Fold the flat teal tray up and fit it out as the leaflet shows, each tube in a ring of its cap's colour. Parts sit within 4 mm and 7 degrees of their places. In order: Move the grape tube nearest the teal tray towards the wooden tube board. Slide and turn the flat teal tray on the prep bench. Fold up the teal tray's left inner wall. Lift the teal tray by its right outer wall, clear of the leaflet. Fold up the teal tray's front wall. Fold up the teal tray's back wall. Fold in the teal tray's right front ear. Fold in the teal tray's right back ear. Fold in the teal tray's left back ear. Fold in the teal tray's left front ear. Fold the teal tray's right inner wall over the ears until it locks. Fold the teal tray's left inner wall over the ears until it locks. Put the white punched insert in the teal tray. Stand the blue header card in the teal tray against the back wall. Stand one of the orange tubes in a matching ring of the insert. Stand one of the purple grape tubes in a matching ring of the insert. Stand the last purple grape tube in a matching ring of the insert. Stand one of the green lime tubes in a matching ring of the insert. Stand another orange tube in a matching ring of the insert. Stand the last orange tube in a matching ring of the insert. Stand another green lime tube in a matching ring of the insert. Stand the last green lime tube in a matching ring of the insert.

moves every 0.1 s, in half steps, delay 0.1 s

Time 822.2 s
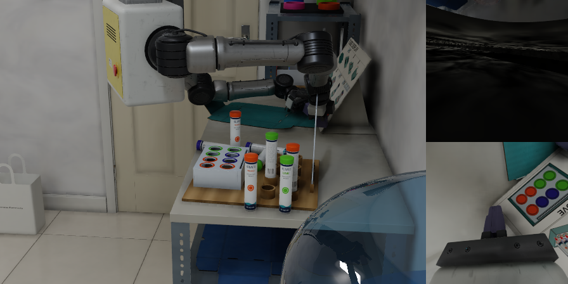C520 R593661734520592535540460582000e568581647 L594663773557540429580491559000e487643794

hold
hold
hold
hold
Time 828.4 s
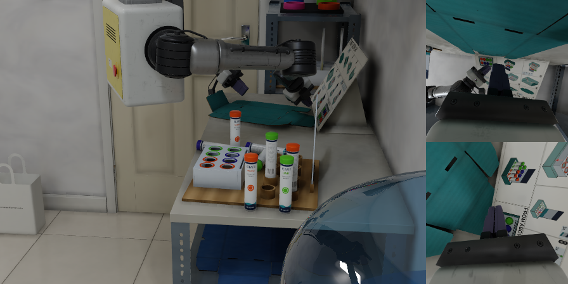C520 R587652773552571548571433522000e559594675 L526651808569561460551500586000e412624825

R530516542517524496500 L478504505e477480502
R522512533514520497500
R513506517 L500500500
R506502506
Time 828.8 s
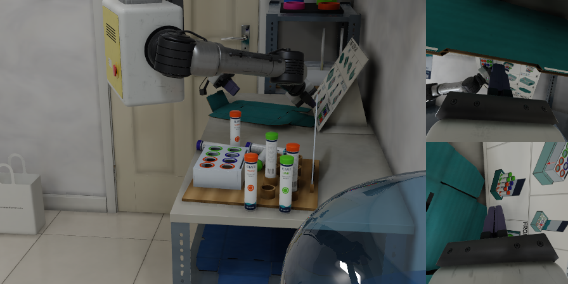C520 R593656781561564547572430502000e553600683 L522651809569561460550500586000e409621825

hold
R500500500500500500500
hold
hold
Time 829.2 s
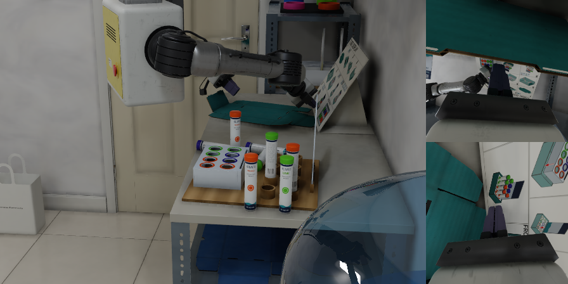C520 R593656782561564547571430502000e553600683 L522651809568561460550500586000e409621825

L499500502
L497502501
L497502501
hold
hold
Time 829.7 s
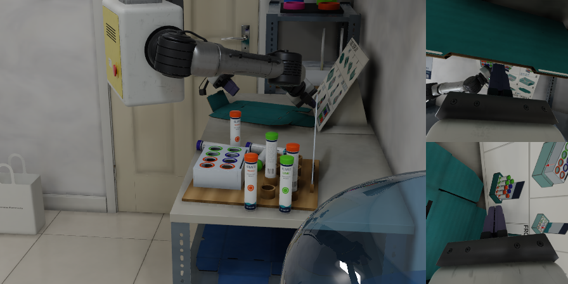C520 R593656782561564547571430502000e553600683 L522652809568561460550500586000e408621825

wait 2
R502500497500502500500 L503500499 B500500502
R506500490 L508500495 B500500504
R511500483500504500500 L512500491500502500500 B500500507
R516500477500504500500 L520500487500506500500 B500500511
R518500471500506500500e514492478 L526500485500506500500 B500500514
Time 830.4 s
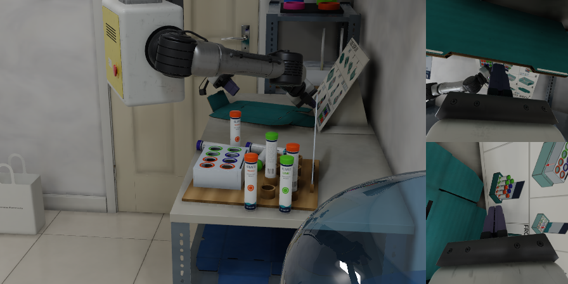C520 R593656781562564546571430502000e555600683 L522652809569561460550500587000e409623825

R521498466500506500500e517490476 L528500482500506500500 B500500517
R523500463500508500500e517494468 L532500480500508500500 B500500519
R526502457500508500500e519498469 L534500479500508500500 B500500520
R527500456500508500500e520496468 L535500477500508500500 B500500521
